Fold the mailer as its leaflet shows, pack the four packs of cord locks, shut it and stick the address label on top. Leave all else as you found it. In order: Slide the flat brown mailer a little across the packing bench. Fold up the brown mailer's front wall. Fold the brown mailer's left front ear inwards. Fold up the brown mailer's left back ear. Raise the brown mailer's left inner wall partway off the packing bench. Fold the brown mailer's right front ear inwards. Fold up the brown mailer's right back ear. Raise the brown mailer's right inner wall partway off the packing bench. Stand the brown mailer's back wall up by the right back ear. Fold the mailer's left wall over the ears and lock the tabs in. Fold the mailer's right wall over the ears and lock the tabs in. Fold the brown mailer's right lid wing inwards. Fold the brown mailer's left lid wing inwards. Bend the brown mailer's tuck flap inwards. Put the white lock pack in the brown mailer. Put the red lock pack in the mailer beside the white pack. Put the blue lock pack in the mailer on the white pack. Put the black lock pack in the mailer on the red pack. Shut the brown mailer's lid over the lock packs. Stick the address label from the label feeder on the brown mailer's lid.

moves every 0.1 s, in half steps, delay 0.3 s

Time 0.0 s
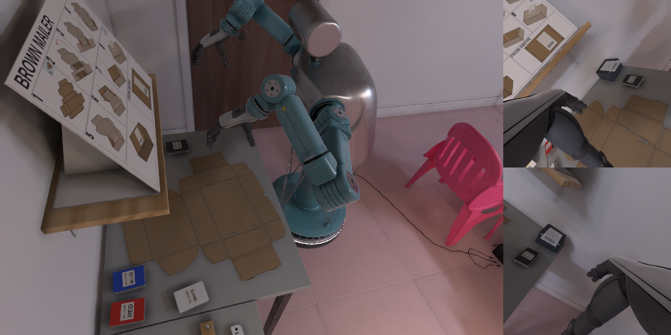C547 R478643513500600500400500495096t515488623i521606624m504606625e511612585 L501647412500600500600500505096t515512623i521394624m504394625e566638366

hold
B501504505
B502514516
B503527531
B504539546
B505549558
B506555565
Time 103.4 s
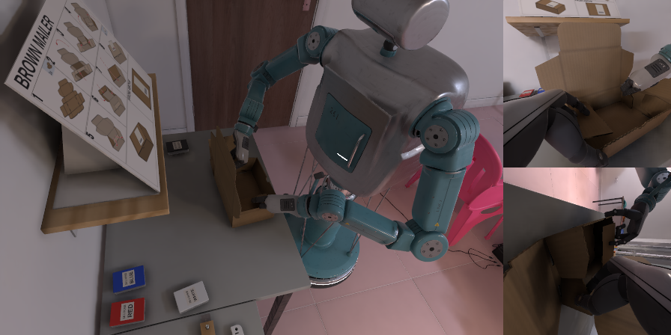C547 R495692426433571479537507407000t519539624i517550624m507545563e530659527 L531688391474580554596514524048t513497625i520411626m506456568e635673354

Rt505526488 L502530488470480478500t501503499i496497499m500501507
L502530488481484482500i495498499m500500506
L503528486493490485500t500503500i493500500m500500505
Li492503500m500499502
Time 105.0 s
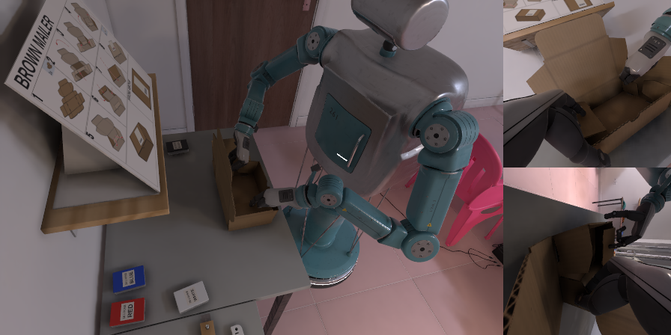C547 R496692426434572479537507407000t519539624i517550625m507545563e530659527 L530688389477590536597518515053t515500625i511407625m506456574e630674354

Rt507526488 L498502487531516507500i497502500
L498504487533516508500i497500500
L498506487533514508500i498499500
L498508489531514509500i498497499
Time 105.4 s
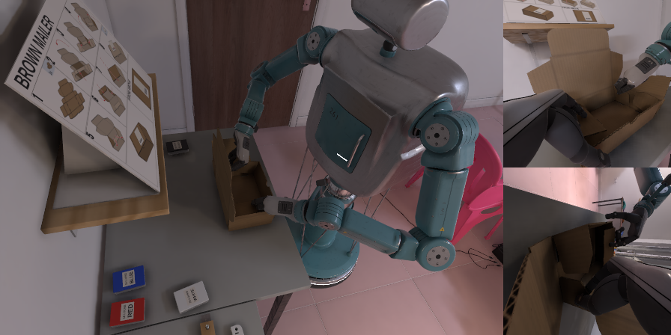C547 R496692426434572479537507407000t519539624i517550625m507545563e530659527 L530688388480579558598520507051t515500625i512412626m506456574e633669345

L496510488529514508500i499497499
L496510492519508505500i499496499
Li500497500m499500503e498504506
Li501497500
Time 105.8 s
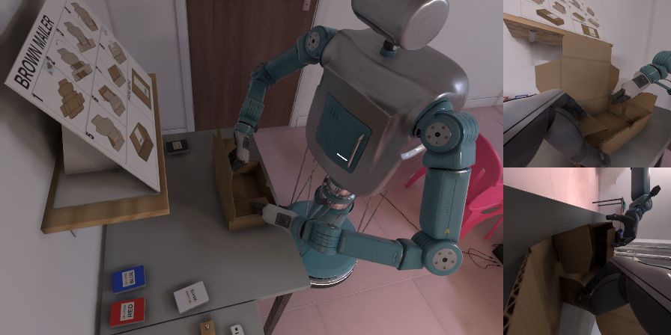C547 R496692426434572479537507407000t519539624i517550625m507545563e530659527 L530687386482562577596527501052t515500625i512410626m507457572e633665341

Lm499499504
Li502499500m500499505
Li502499500
L499510504503502499500m500499506
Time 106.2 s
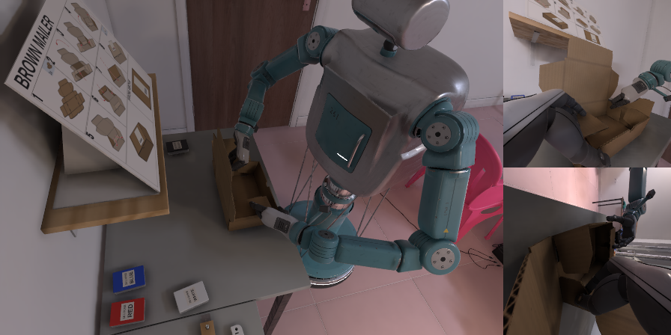C547 R496692426434572479537507407000t519539624i517550625m507545563e530659527 L530687385482557580596529501053t515500625i512407625m506457571e632666342

Li501500500
Li501500500
Li501501500m500499505
hold
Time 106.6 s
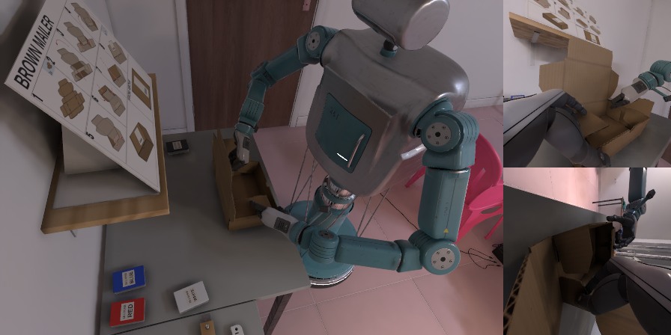C547 R496692426434572479537507407000t519539624i517550625m507545563e530659527 L530687385482557580596529501054t515500625i515405625m506457573e632666342

Li500501500
Lm499499505
hold
L500510506i499501500
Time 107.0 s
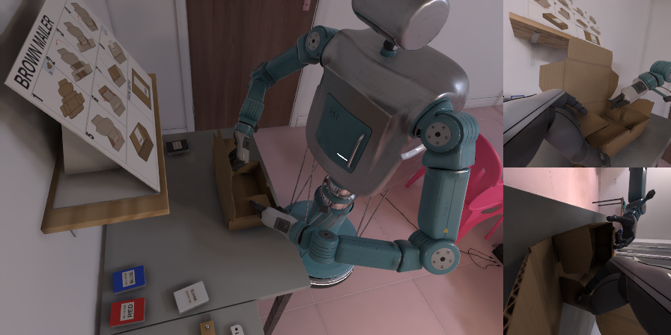C547 R496692426434572479537507407000t519539624i517550625m507545563e530659527 L530687385482557580596529501053t515500625i516406625m507457574e632666342

L499510508t500496500i499506500m500499501
L497502508t500491500i499512500m500500498
Lt500489500i500513500
Lt500494500i500513500m500500499
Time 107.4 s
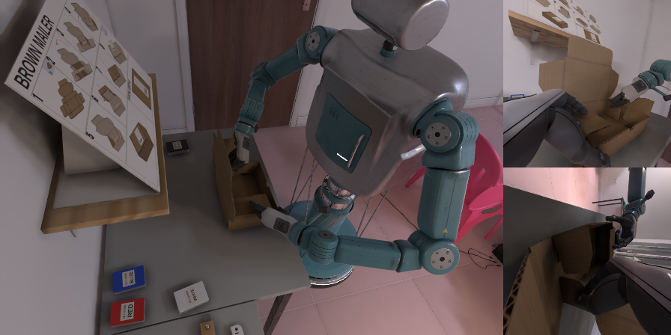C547 R496692426434572479537507407000t519539624i517550624m507545563e530659527 L530688386483557580596529501054t515500625i516406625m506456577e632666342

Lt500498500i500503500m500500499
Lt501493500i501507500m501500497
Lt501486499i501512499
Lm500500497
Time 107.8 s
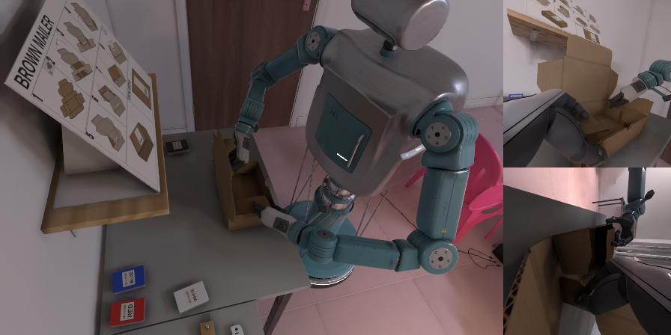C547 R496692426434572479537507407000t520539624i517550625m507545563e530659527 L530688386483556581596528500038t515491625i515420625m506456575e632667342

Lt501482497i501516497m500500497
Lt501485497i501514497m500500497
Ri506475486 Lt500491499i500508499m500500497
L500502500t500496500i499501501m500500497
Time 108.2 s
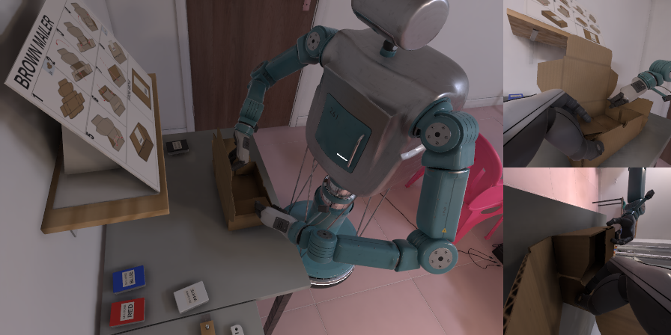C547 R496692426434572479537507407000t520539624i517550625m507545563e530659527 L530688386483556581596528500023t516481624i517429625m506456571e632667342

Lt500498500i499499501m500500497
Lt500498500i499499501m500500497
Lt500499500i499499501
Li499498501m500500501
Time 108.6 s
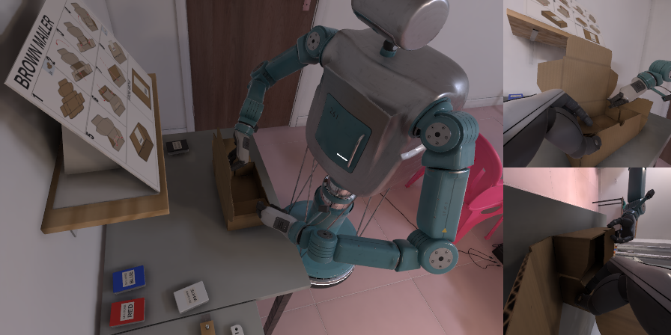C547 R496692426434572479537507407000t520539624i517550624m507545563e530659527 L530688386483556581596528500012t515474623i517438624m506456567e632667342

Lm500500503
Lm500500504
Lt500500501m500500502
Lt500504501i499494501m500501503
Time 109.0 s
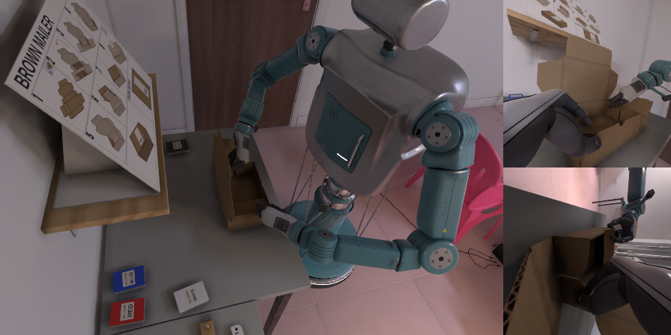C547 R496692426434572479537507407000t520539624i517550624m507545563e530659527 L530688386483556581596528500013t515474624i516437625m506456566e632667342

Lt500508500i499489500m500500505
Lt500509500i500487500m500500505
Lt500507500i500490500m500499504
Li500493500m500499503
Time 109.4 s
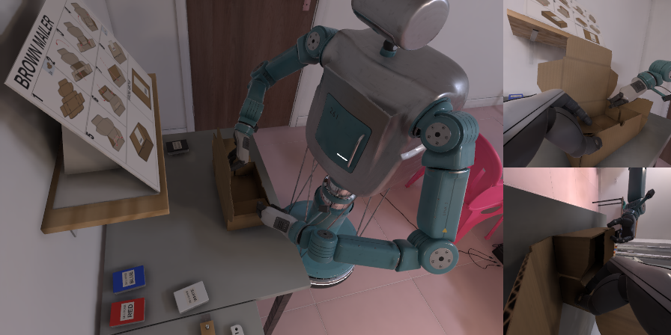C547 R496692426434572479537507407000t520539624i517550624m507545563e530659527 L530688386483556581596528500017t515477625i516433626m506457569e632666342

Lt500501500m500499504
Li499497500
Li499499500
hold
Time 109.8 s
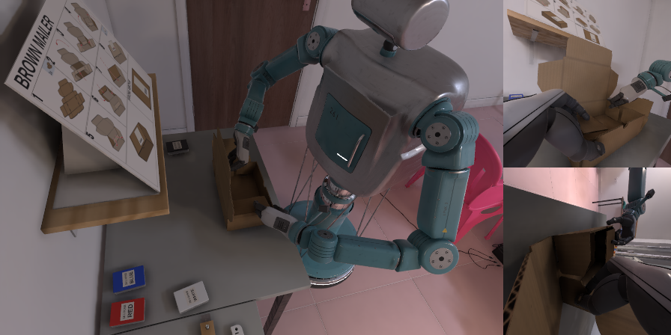C547 R496692426434572479537507407000t520539624i517550624m507545563e530659527 L530688386483556581596528501031t515485624i516421625m506457573e632666342

Li500501500
Lm499500502
Li500502500
hold
Lt500499500
Lt500492499i500508499m501500498
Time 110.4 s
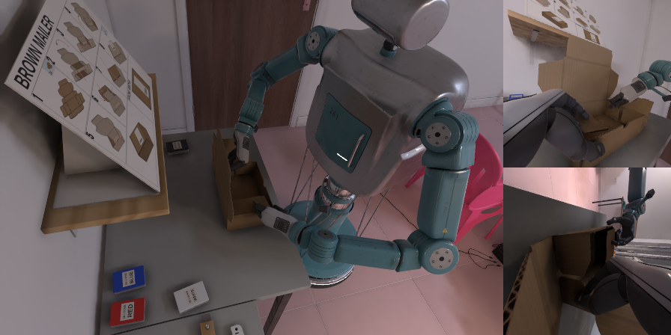C547 R496692426434572479537507407000t520539624i517550624m507545563e530659527 L530687386483557581596529501032t515485624i515420625m506457574e632666342

Lt501486498i501514498m501500497
Rt508525489 L499502502504502499500t501485498i501514498
L500502500509504499500t501487498i501511498m500500497
L500502500509506499500t500490498i500508499m500500497
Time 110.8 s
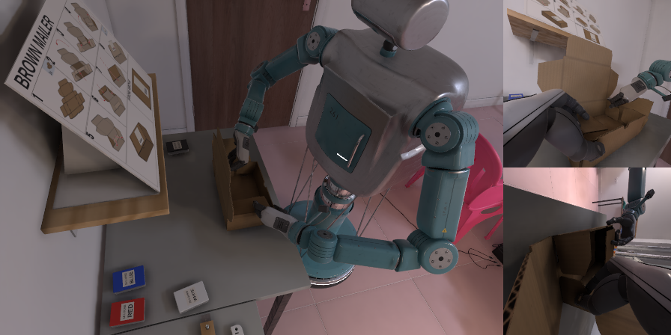C547 R496692426434572479537507407000t520539624i517550624m507545563e530659527 L530688386483556581596528501029t515483624i515422625m506457575e632667342

L498502499509506499500i500506499m500500497
L498502499507504498500t500492498i500505499m500500497
L499506502499502496500t500491498i500505499m500500497
L499510502484498492500m500500497
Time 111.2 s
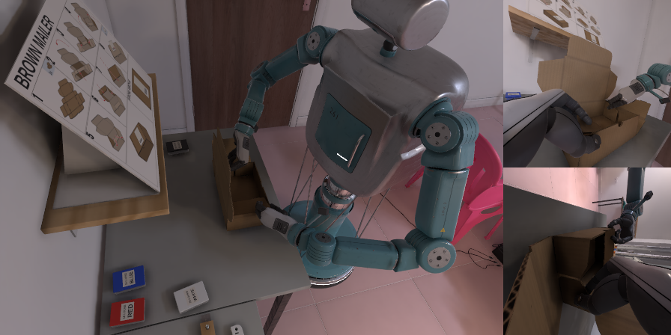C547 R496692426434572479537507407000t520538624i517550624m507545563e530659527 L530688387485553584596528499011t516471623i516435623m506456571e631667343

L497512501472494490500t500492499i500502500m500500497
L498514499466492488500t500495500i500499501m500500497
L498514499466488488500t499497500i499497501m500500497
L498516499466486488500t498499500i499495502
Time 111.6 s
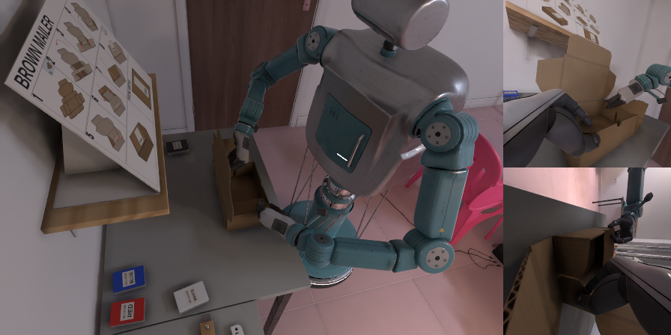C547 R496692426434572479537507407000t520538624i517550624m507545563e530659527 L530688387488555583597526497008t516471623i516439623m506455568e630666342

L498516499466486488500i499496501m501501499
L498516499465486485500t497500500i499496501m500500502
L499516497466484483500t497501500i499496501m500502505
L499516496466484483500t497502500i499496501m500501504
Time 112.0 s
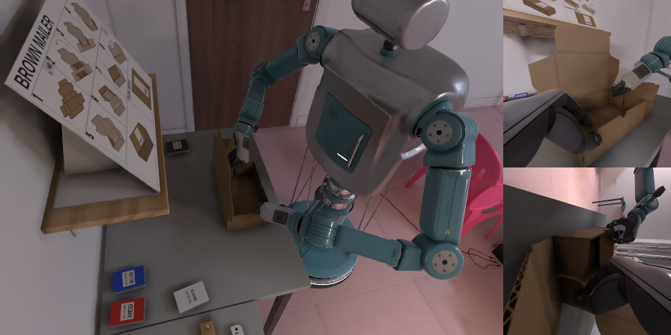C547 R496692426434572479537507407000t520538624i517550624m507545563e530659527 L530689386487574566598518499011t518472624i516438624m506455566e630662337

L497516497467484484500m500500504
L498516495468484482500i499497500m500500504
L498516493468484482500m500500505
L499516491467482484500i499497500m501500506
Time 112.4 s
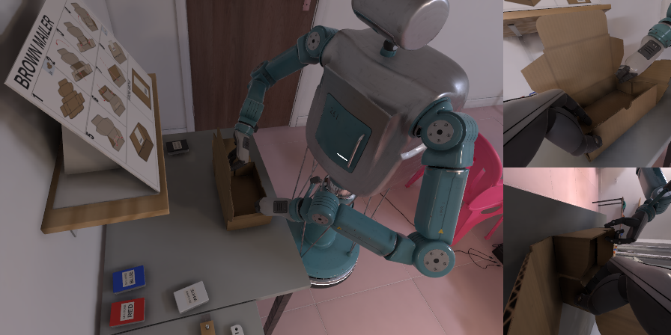C547 R496692426434572479537507407000t520538624i517550624m507545563e530659527 L530691386489589544599510505014t516474625i516434625m506456568e626664339

L499516491467480486500m501499506
L501516492469480487500m501499505
L502514490476484489500t500501500i499497501
L502512490488488493500
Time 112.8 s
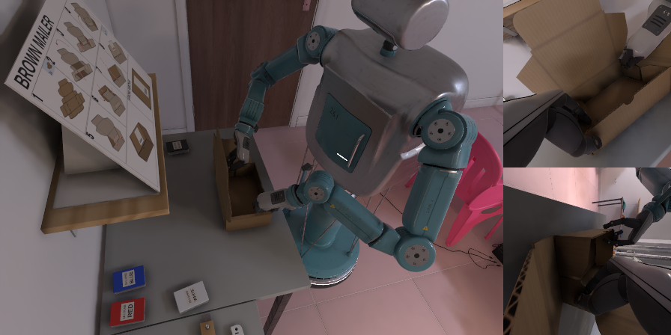C547 R496692426434572479537507407000t520539624i517550624m507545563e530659527 L529692385494598520599503515016t515475624i516432625m506457574e617666344

L502510490495492496500i499498500m500500501
Lt500501500
hold
Li499499500m500500499
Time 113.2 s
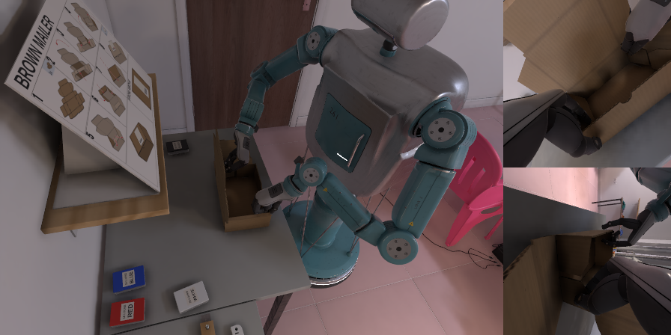C547 R496692426434572478537507408000t520539624i517550624m507545563e530659527 L529693385498600503597501524018t515475624i515430626m506456578e611668348

hold
Lm500500498
Lm500500497
L502506490501504496500i499501500
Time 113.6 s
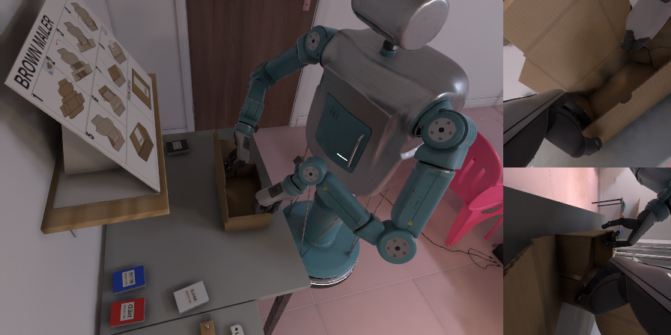C547 R496692425434572478537507408000t520539624i517550624m507545563e530659527 L529693384498600502597501525019t515476624i515429625m506456579e610668349

L503504486505518498500m500501497
L501500485507530498500m500501497
L501498485508534496500
L501498485507536498500i499500500m501501498
